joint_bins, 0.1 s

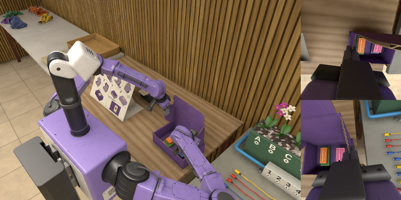R joints 67 63 99 128 -121 -86 98, 526 -204 163, 68 -2 -73, -1 -100 1, 6. L joints 115 19 59 93 -64 -68 75, 564 37 190, 31 -6 -95, -23 -97 -1, 6. Torso joints 758. Base. Camera -153 -573 1043, 54 56 -63, 70 -72 -3

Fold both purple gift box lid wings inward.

121 126 122 132 104 121 145 0 133 127 120 144 99 136 159 0 128 128 128 128
